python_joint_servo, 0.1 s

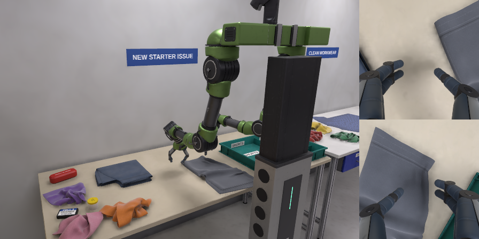R joints -11 11 82 34 -95 69, 539 -75 103, 22 -2 -98, 50 -86 13, 62, tips 0 -40 145, 12 39 146, -12 40 146. L joints 0 10 82 33 -99 58, 541 169 87, 23 3 -97, -49 -86 -14, 62, tips 0 40 145, 12 -39 147, -12 -39 146. Torso joints 788. Base. Camera -804 957 815, 82 -49 -28, -51 -86 0
right.servo_j([-0.198, 0.192, 1.437, 0.591, -1.665, 1.211])
right.gripper.move(0.062)
right.move_thumb(0.000, -0.040, 0.145)
right.move_index(0.012, 0.039, 0.146)
right.move_middle(-0.012, 0.040, 0.146)
left.servo_j([0.006, 0.168, 1.423, 0.567, -1.733, 1.016])
left.gripper.move(0.062)
left.move_thumb(0.000, 0.040, 0.145)
left.move_index(0.012, -0.039, 0.147)
left.move_middle(-0.012, -0.039, 0.146)
torso.move(0.788)
base.move(0.000, 0.000, 0.000)

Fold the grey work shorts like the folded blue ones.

right.servo_j([-0.178, 0.259, 1.313, 0.632, -1.554, 1.334])
right.gripper.move(0.053)
right.move_thumb(0.000, -0.033, 0.144)
right.move_index(0.012, 0.033, 0.146)
right.move_middle(-0.012, 0.034, 0.146)
left.servo_j([-0.032, 0.246, 1.302, 0.613, -1.617, 1.195])
left.gripper.move(0.052)
left.move_thumb(0.000, 0.032, 0.145)
left.move_index(0.012, -0.033, 0.147)
left.move_middle(-0.012, -0.033, 0.146)
